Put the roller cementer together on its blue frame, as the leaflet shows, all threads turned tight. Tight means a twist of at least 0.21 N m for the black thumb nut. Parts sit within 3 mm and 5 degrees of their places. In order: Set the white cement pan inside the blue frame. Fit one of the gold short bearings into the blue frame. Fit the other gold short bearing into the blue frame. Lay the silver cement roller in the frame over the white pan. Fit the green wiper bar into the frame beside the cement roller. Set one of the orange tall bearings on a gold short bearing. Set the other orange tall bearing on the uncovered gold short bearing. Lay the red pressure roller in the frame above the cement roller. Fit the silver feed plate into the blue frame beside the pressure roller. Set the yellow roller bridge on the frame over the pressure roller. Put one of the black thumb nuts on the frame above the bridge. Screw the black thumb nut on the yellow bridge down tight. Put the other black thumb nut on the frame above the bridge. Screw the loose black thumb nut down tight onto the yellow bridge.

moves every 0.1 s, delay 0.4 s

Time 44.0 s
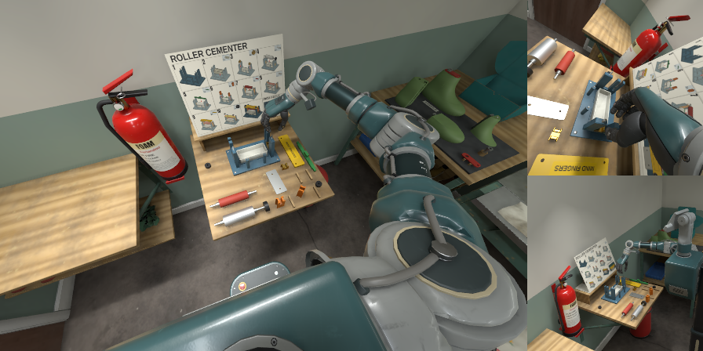C559 R510628376499600498400499497028t515526624i521568625m504569625r487569622l472571609e580577314 E481559

R510507484501520501500
R509510485501520501500
R508512487501521501500
R507514487501521501500
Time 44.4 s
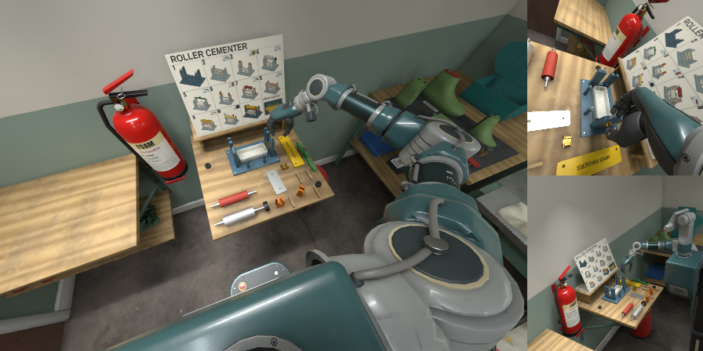C559 R514629370497600499403497526028t515526624i521569625m504569625r487569622l472571609e593575305 E481559

R506515488501521501500
R505516490501520501500
R504517491501520501500
R504518492501521501500
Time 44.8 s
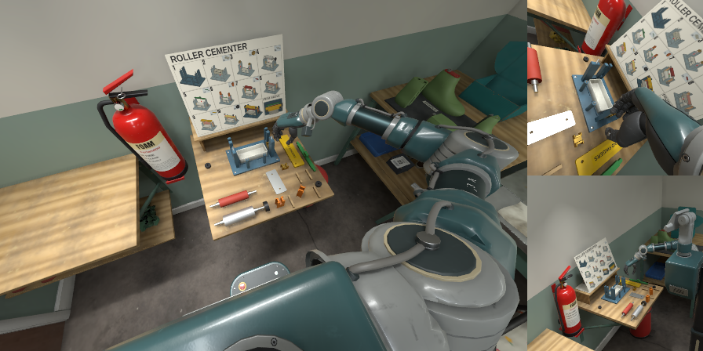C559 R518634365496600502415495552028t515526624i521569625m504569625r487569622l472571609e600572298 E481559

R503518493501521500500
R502518494501521500500
R501518496501520500500
R500517497501519500500
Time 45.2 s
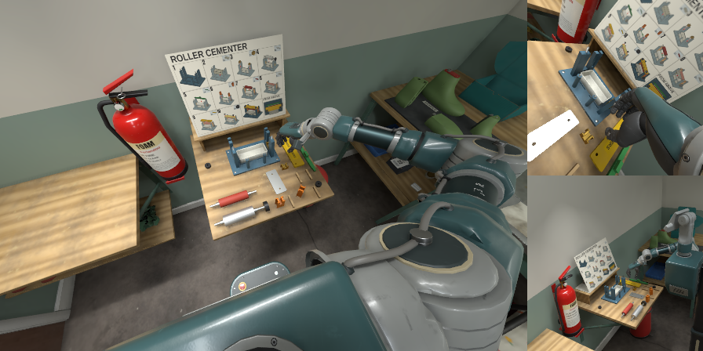C559 R520641362495600505433493574028t515526624i521569625m504569625r487569622l472571609e603573294 E481559

R500515498501516500500
R500513498501513500500e495512500
R500512498501508500500e496507501
R499512498501504500500
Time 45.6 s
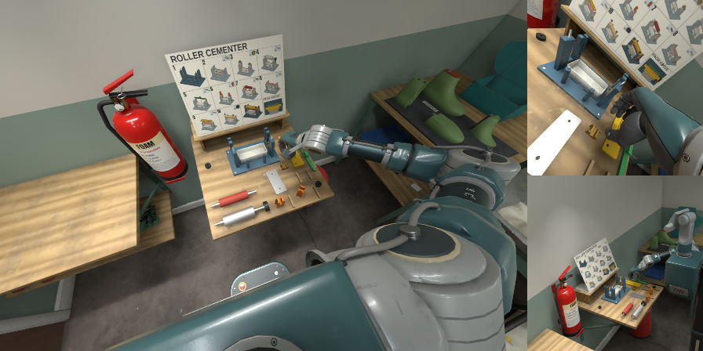C559 R521649361497600507456492589028t515526624i521569625m504569625r487569622l472571609e601580293 E481559

R500508498
hold
hold
hold
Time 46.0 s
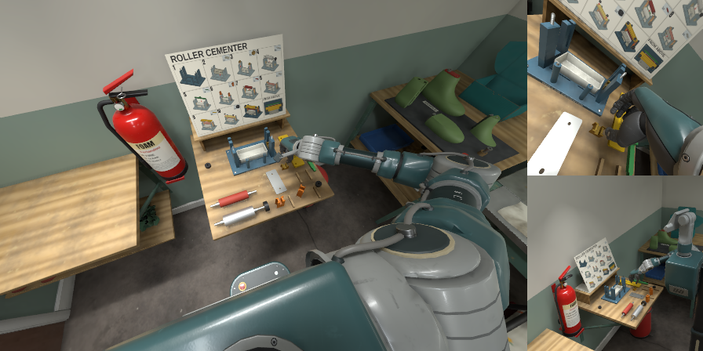C559 R521654360497600508468491594028t515526624i521569625m504569625r487569622l472571609e600584293 E481559

R499510497
R499521496499500500500
R499528496
R499526498
R500522498
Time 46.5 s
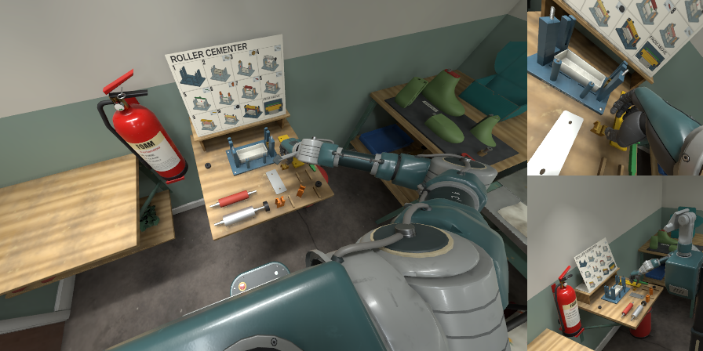C559 R521656360497600509468491594028t515526624i521569625m504569625r487569622l472571609e599585293 E481559

R500516498
R500508499
R499503499
hold
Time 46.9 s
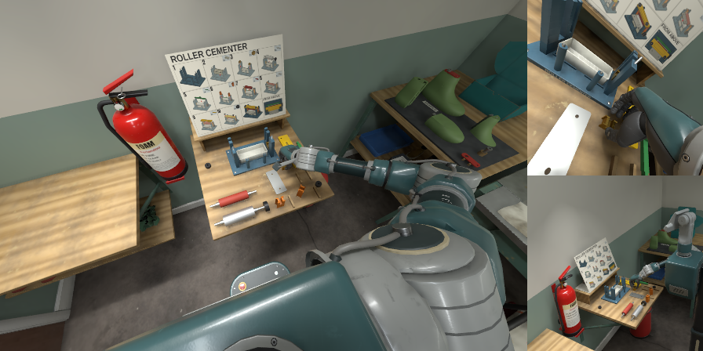C559 R521666359497600507468492594028t515526624i521569625m504569625r487569622l472571609e597590292 E481559

hold
hold
Rt500505500i500496500m500495500r501494499l500495500
hold
Rt500505500i500496500m500495500r500494500l500495500
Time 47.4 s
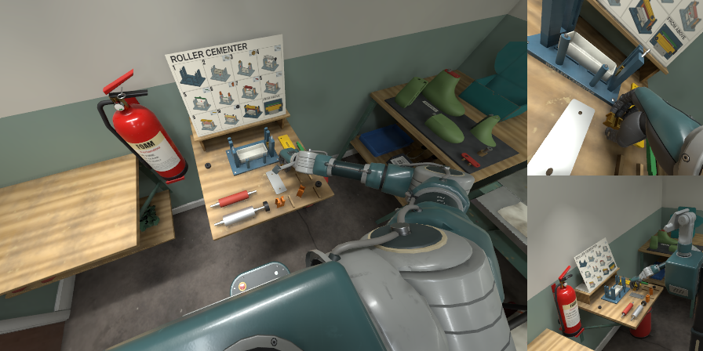C559 R521669359497600508468492594028t515526624i521569625m504569625r487569622l472571609e596591292 E481559

Rt500501500m500499500
Rt501507498i500497499m500498499r500497500l500496500
Rt502515495i500493498m500497498
R499494499t502518494i499492498m500495498
R499484499t501515495r500499500
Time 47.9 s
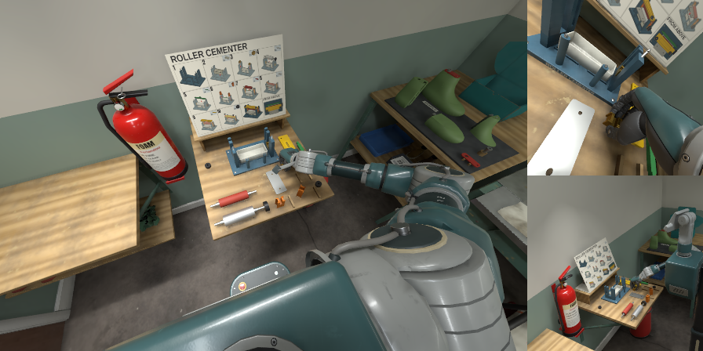C559 R521669359497600508468492594020t515530625i521565625m504564625r487563622l472565609e596591292 E481559

R499470499i499491497m500494498r500498500
R498458499i500490497l501499500
R495453500500497500500t501513496
R492454500500492500500i500491498
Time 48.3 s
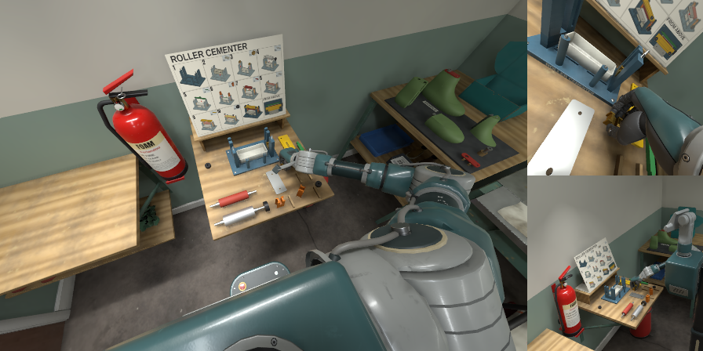C559 R521666359497600508468492594017t515533623i521565625m504564625r488561621l472562609e597590292 E481559

R490460501500487500500i500492498
R489466501500483500500t500512496
R488471501500481500500m500495499
R486473501500481500500t500511497i499493498e501484507
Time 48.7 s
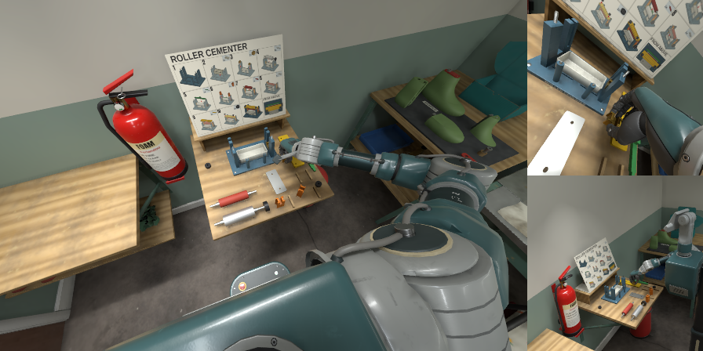C559 R519650360497600508464492593017t515533624i521564625m504564625r488559621l473561609e600582293 E481559

R484475502500481500500t501510497e498485510
R482476502500480500500e496490510
R480477502500480500500t501509497i500494498m501496498
R478479502500480500500
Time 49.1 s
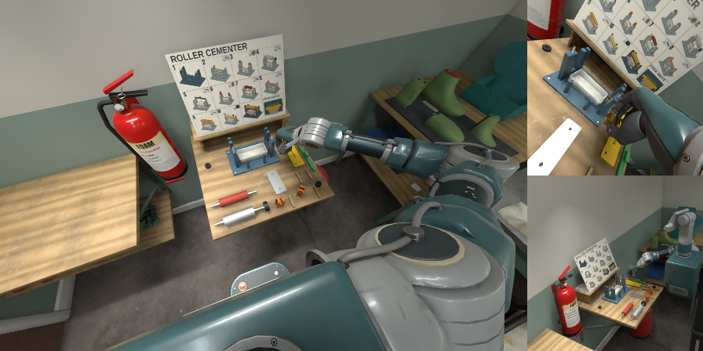C559 R515637360495600507442492581017t515532624i521564625m504564626r488559621l473561609e601576295 E481559

R476482503501481500500t500509498
R474484503501481501500t500510498
R473486502500481501500t500512497
R472488503500480500500
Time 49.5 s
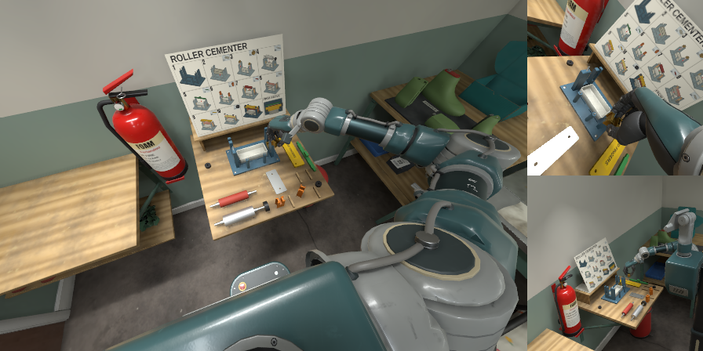C559 R507628362494600505422492562017t515532624i521564625m504564625r488559621l473561609e598573300 E481559

R472492503500480500500i500494499m500495499r500499500l500499500
R471494503500480500500t501511497
R471496503501481500500t501510497
R470498503501481500500t501509497i500495498
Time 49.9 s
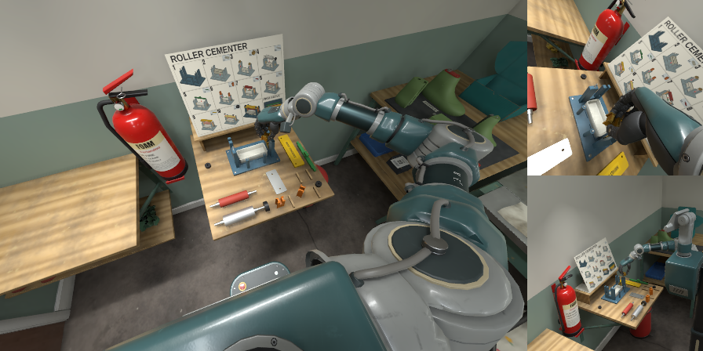C559 R497623363492600503408491539017t514532624i521564625m505564625r488559621l473561609e591575307 E481559

R470501503501481500500t500508498i500496499m500496499
R471504503500481500500t500507498
R472507503500481500500e462504517
R472509503501480500500m500497498
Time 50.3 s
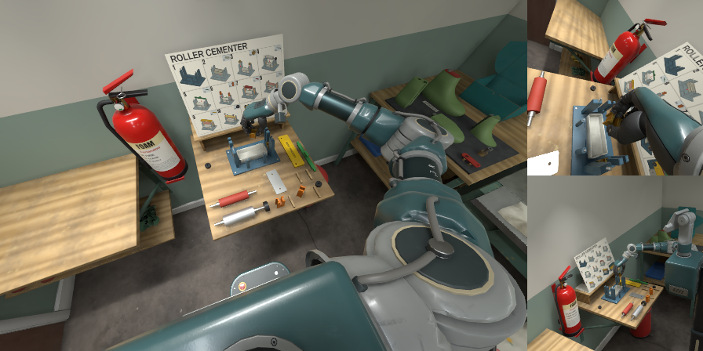C559 R486621365491600501401491513017t515531624i521563625m504563626r488558621l473560609e579578315 E481559

R474512502501481500500t500506498i500497499
R478514501501482499500t500506499
R482517501500486499500
R485520501500491500500t501509498i499496499
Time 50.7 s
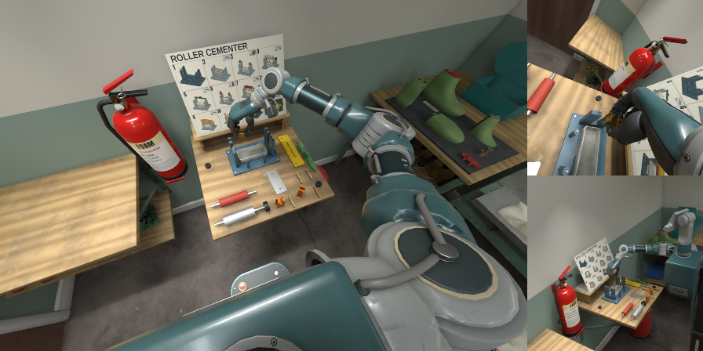C559 R474624367491600499401491486018t514531624i521563625m504563626r488558621l473560609e564580321 E481559

R489520500500495500500
R494517499m500496499
R497511499i500496499
Rt501508498
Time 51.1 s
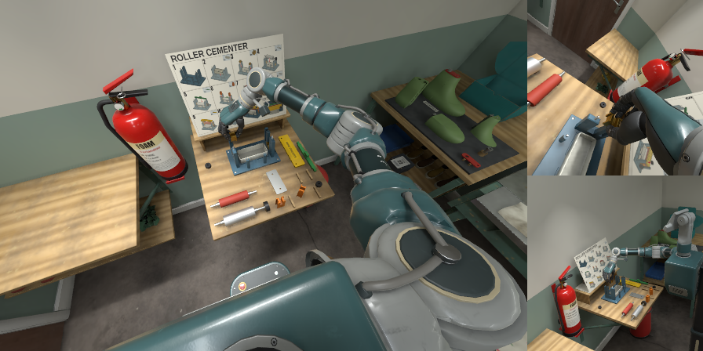C559 R467631368492600497406491466018t514531625i521563625m504563625r488558621l473560609e551582324 E481559

Rt500507498m500497499
hold
Ri500497499
Rt500506498
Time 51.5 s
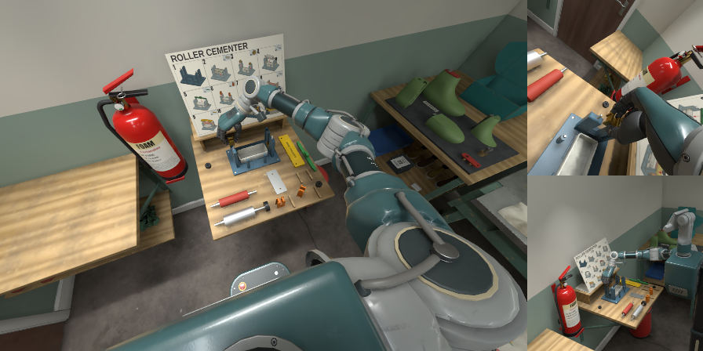C559 R465636368492600497407491464017t515531624i521564625m504563625r488558621l473560609e547584324 E481559

hold
R500499498t500507498
R499500498500499496500t500509498i500496499
R499501497499498493500t500510498i500495499m500496499
R498502498499498494500
R499504498
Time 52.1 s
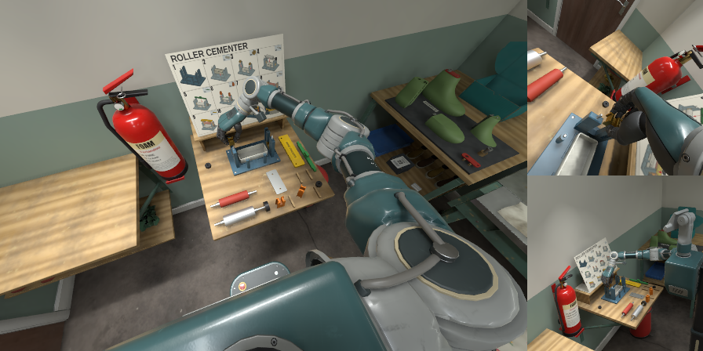C559 R465636368492600497407491464018t515531624i521563625m504563625r488558621l473560609e547584324 E481559

R500506498t501507498i500496499m500497499
R500506498t500506498i500497499
R500506498t500505499
R499505498t500505499i500498500
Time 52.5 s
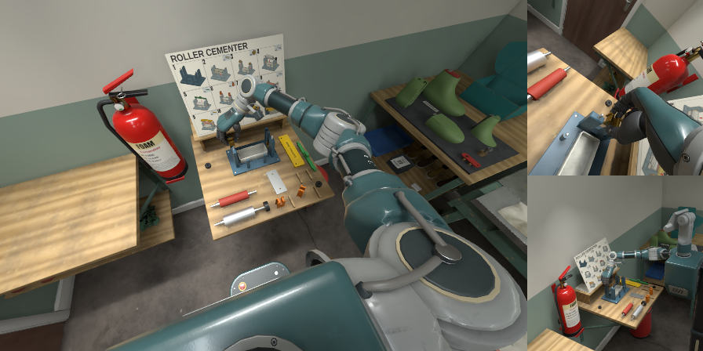C559 R465637368499600496407497462017t514531625i521563625m504563626r488558621l473560609e544583325 E481559

R499504498
hold
Ri500497499r500499500l500499500
Rt501503499
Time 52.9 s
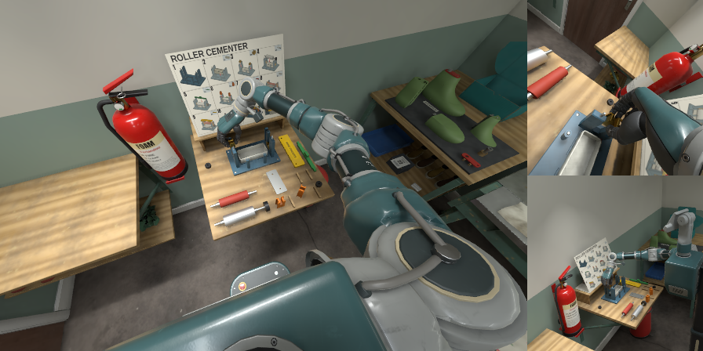C559 R465640368499600496407497463018t514531625i521563625m504563626r488558621l473560609e544584324 E481559

Ri499498499
R499499499500500499500t501502500i499499500
R498497499499500494500
R497495499499499489500t501504499
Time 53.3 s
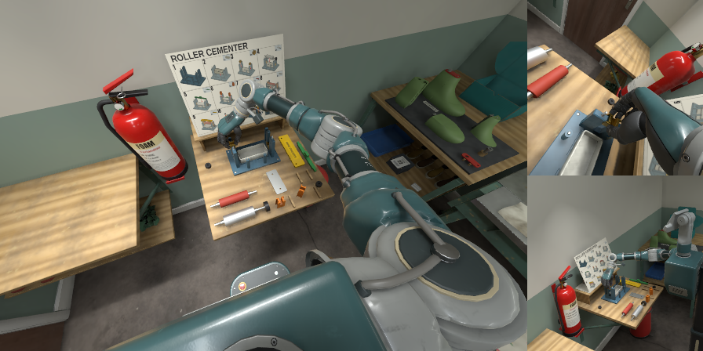C559 R465641368499600496407497462016t514532624i521563625m504563625r488558621l473560609e543585324 E481559

R497495499t501503499
R498497498500500496500
Rm500499500
Rt500502500
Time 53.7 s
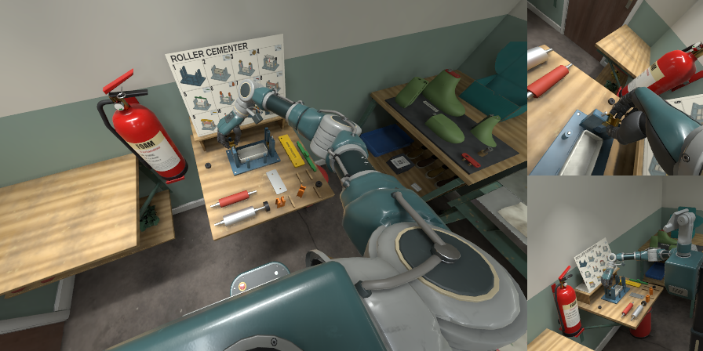C559 R465640368504600495407502462017t514531625i521563626m504562625r488557621l473559609e540583325 E481559

hold
hold
R500500498i500499500
R500504499
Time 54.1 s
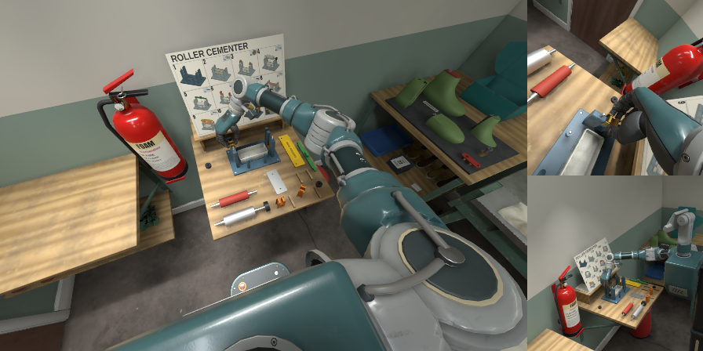C559 R465639368510599495408507462016t515531624i521563626m504563626r488557621l473559609e539582325 E481559

R500510499499499501500
R499516499t501501499
R500521498499500500500e490505498
R500523499
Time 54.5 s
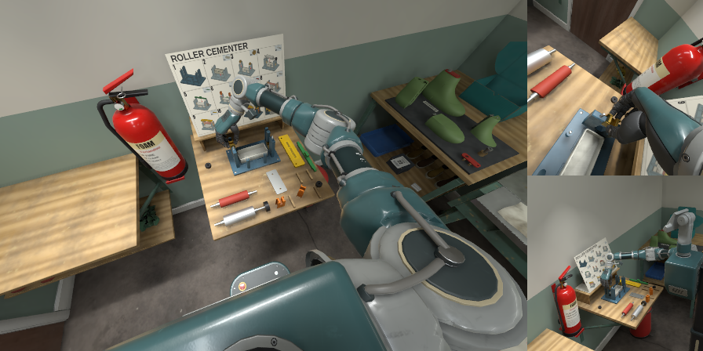C559 R465640368509599495408507462017t514531625i521563626m504563626r488557621l473559609e539582325 E481559

R500523499
R500521498t500502500
R500517498t500503500
R500513498
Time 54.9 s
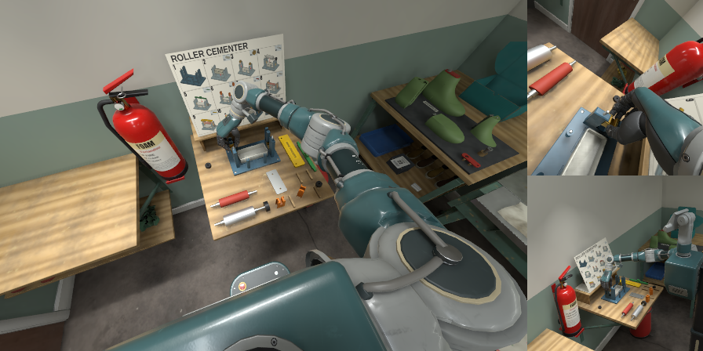C559 R465647368509599494408506461017t515531624i521563626m504562626r488558622l473559609e535584324 E481559

R500509498
R500505498
Rt500502499
hold
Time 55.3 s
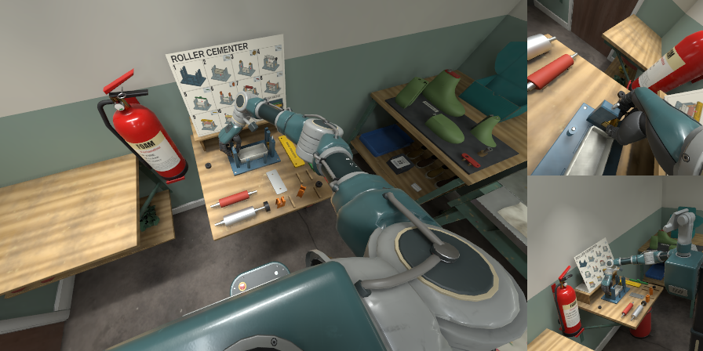C559 R465655368509599493408506461017t515531625i521563626m504562626r488558622l473559609e532587323 E481559

hold
Rt500501500r500499500
Rt500500501i500501500m500499500r500499500
Rt500499500m500501500r500501500l500501500
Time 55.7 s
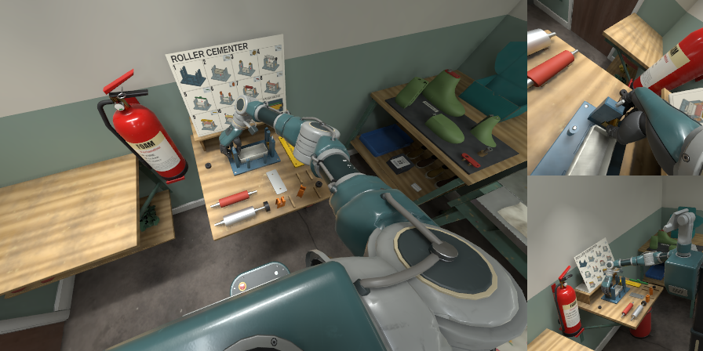C559 R465657368509599494408506461017t515531624i521563626m504563626r488558622l473559609e532588323 E481559

Rt500499500i500502500m500502500r500502500l500502500
Rt500498500i500503500m500503500r500503500l500503500
Rt500497500i500503500m500504500r500503500l500504500
Rt501495500i500504500m500505500r500509500l500508500
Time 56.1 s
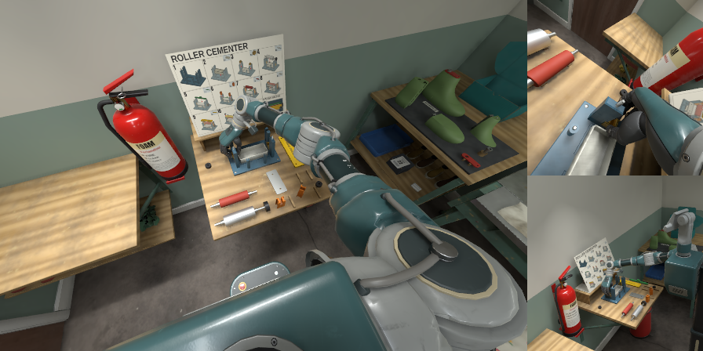C559 R465657368509599494408506461018t514530625i521563626m504562626r488558622l473559609e532588323 E481559

Rl500508500
Rm500502500
Rl500503500
hold
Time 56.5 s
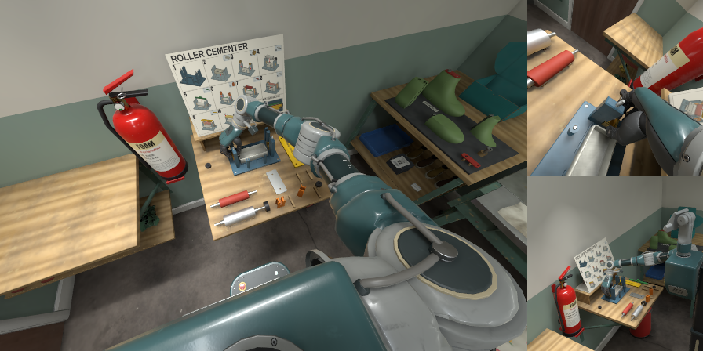C559 R465657368509599494408506462023t514528625i521567626m504566626r488561622l473563609e532588323 E481559

Ri500499500
hold
Rt500501500
hold
hold
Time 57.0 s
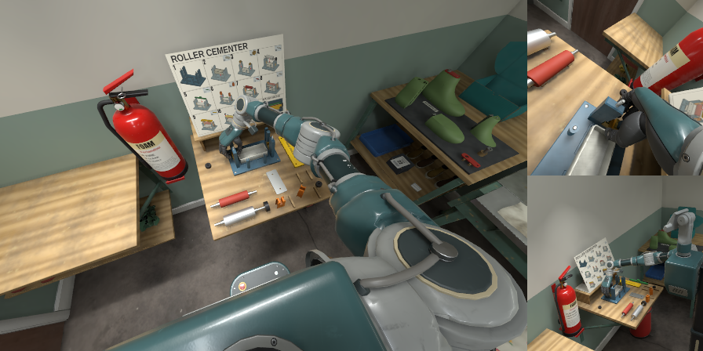C559 R465657368509599494408506462028t515525625i521568626m504569626r488569622l473571609e532588323 E481559

R500486499t500495500i500505500m500504500r500505500l500505500
R500472499t500490500i500510500m500510500r500510500l500510500
R500456499t500486500i500513500m500513500r500513500l500513500
R499452497500501500500e516481507
R501459490500507501500i500505499e527486505
R503473482501514501500
R505487474501518501500
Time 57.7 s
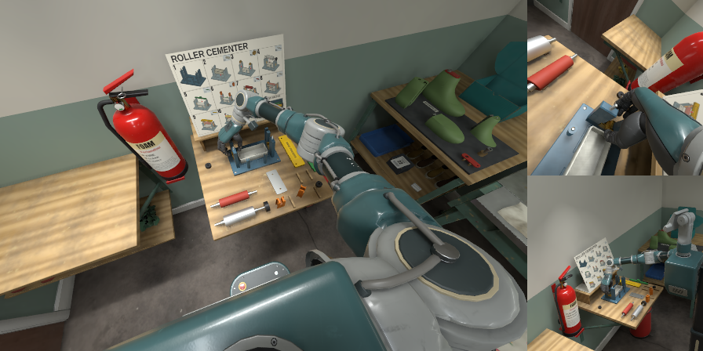C559 R465648368509599494408506462045t515517625i521577626m504578626r487578622l473580610e536585324 E481559

R505493470501520501500
R505499468500520501500
R505500468501520501500
R505502468501519501500
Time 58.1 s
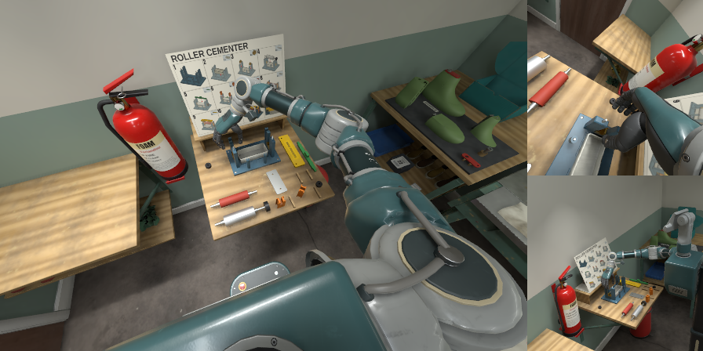C559 R466635362507600494403505477056t515511625i521582625m504583626r487582622l473584609e550581324 E481559

R505503468501519501500
R505504468501520501500
R505504468501520500500
R505505468501520500500
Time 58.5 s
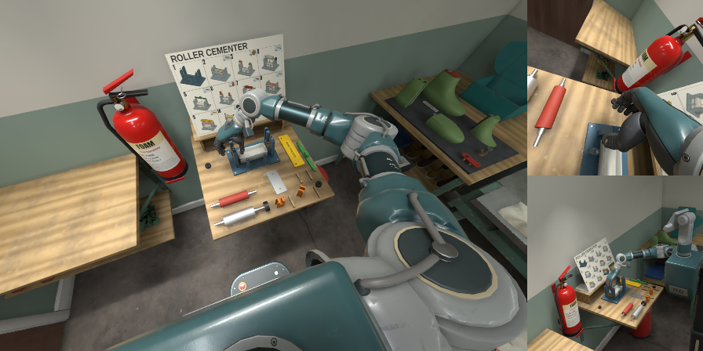C559 R468635350504600494400504504056t515511625i521582625m504583626r487583622l473584609e565582320 E481559

R505506469500519500500
R504507469501519500500e511509490
R504507469501520500500
R504508468501520500500
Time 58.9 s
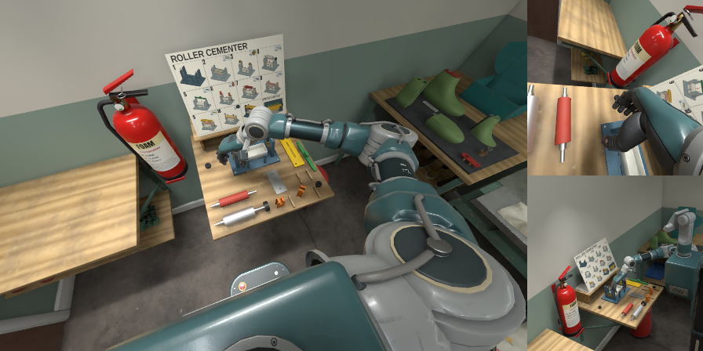C559 R471637338502600495405503531056t515511625i521582625m504583626r487583622l473584609e573584316 E481559

R505508469501520500500
R504509470502520500500
R504510470502520499500
R504511470501519499500
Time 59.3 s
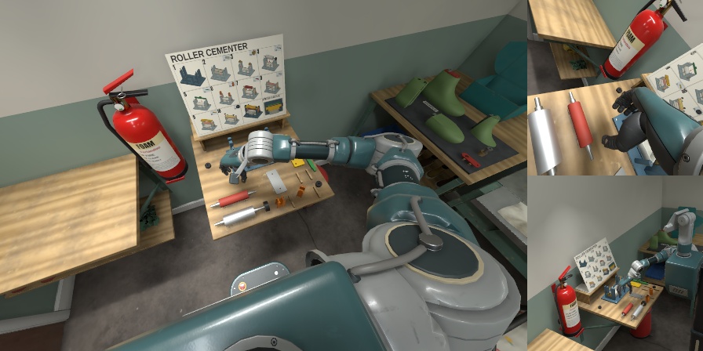C559 R473640326500600496417502556056t515511625i521582625m504583626r487583622l473584609e576589311 E481559

R504511470501519499500
R504513472501518499500
R503513474501517499500
R503513479501515499500
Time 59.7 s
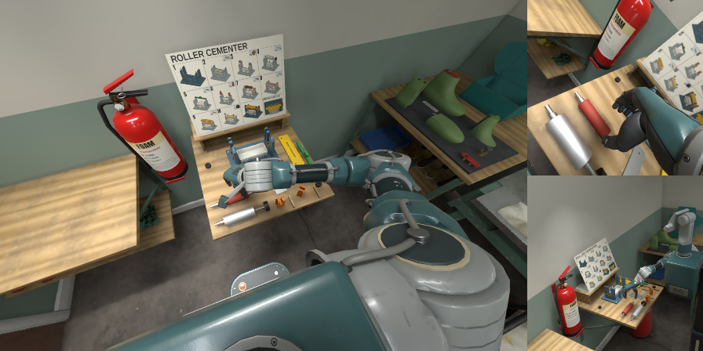C559 R475644314499600498435501576056t515511625i521582625m504583626r487583622l473584609e574599306 E481559

R502513484501513499500e490515490
R501511490501509499500
R500509494501506500500
R500505497500503500500
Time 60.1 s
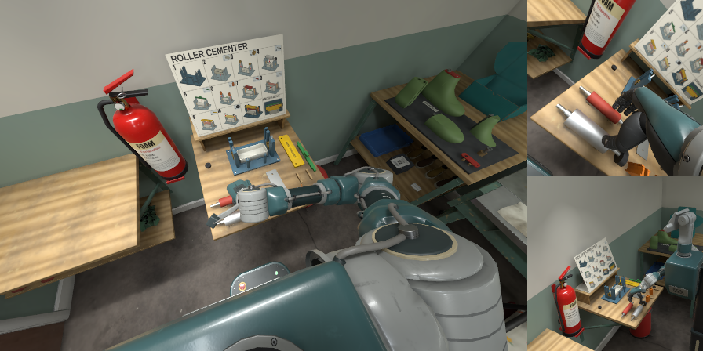C559 R477649305499600500455500590056t515511625i521582625m504583626r487583622l473584609e569609300 E481559

R500502498
hold
hold
R500510498
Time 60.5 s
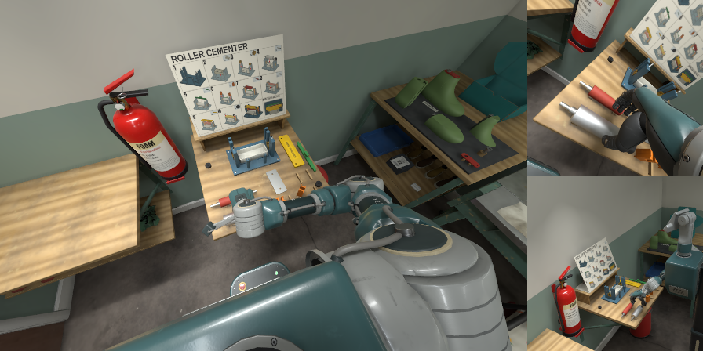C559 R477653302500600501465499594056t515511625i521582625m504583626r487583622l473584609e567613298 E481559

R500521498
R501529498
R500527499
R500522499
R499516499
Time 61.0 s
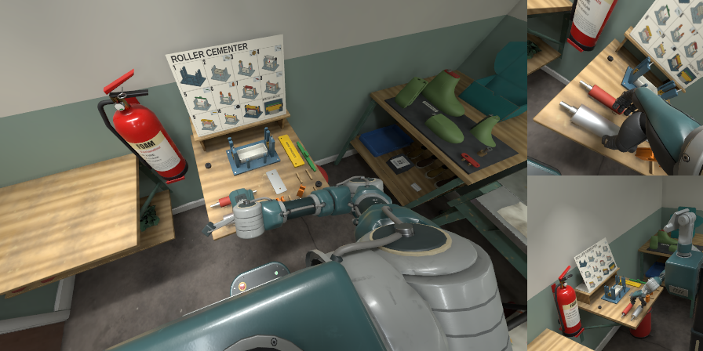C559 R477655302500600500465500594056t515511625i521582625m504583626r487583622l473584609e568614296 E481559

R500509499e500500501
Re500498503
hold
R499499498
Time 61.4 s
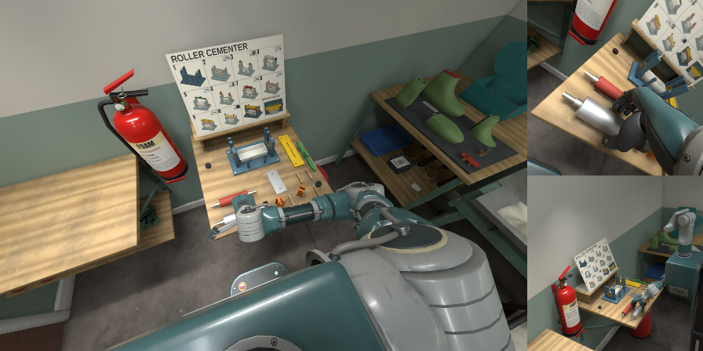C559 R477665302500600500465500594056t515511625i521582625m504583626r487583622l473584609e568615294 E481559

hold
hold
Rt500504500i500497501m500496500r500497500l500498500
Rt500506500i500495501m500494500r500495500l500496500
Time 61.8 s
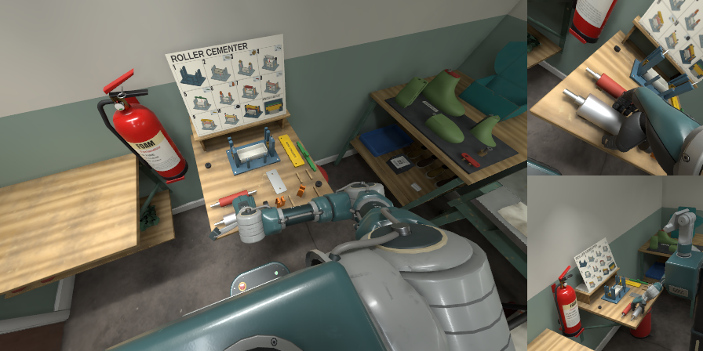C559 R477666302500600500465500594056t515511625i521582625m504583626r487583622l473584609e568615294 E481559

Ri500495500
Rt500505500i500495500m500494500r500495500l500496500
Rt500504500i500494500m500494500r500494500l500496500
Rt500504500i500495500m500494500r500494500
Rt500500499i500494500m500499500r500494500l500496500
Rt500507499i500496499m500498499r500498499l500493500
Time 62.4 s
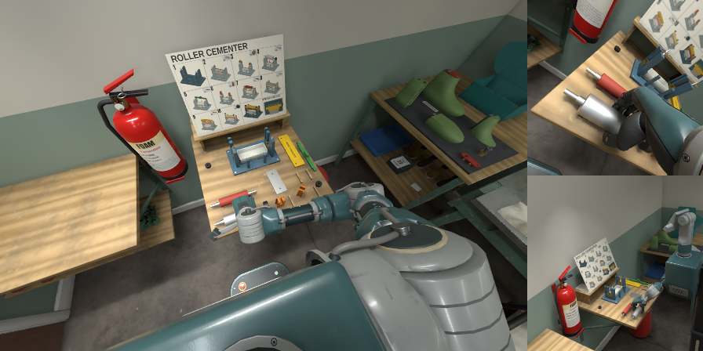C559 R477666302500600500465500594046t515516625i521577626m504577626r488578622l473580609e568615294 E481559

Rt501520496i500491498m500495498r500497499l500493500
Rt502532491i500487496m500492497r500496499
R500498499t503533490i500485496m500491497r500496499
R499489500t502532490i500483496m501490497l500498500
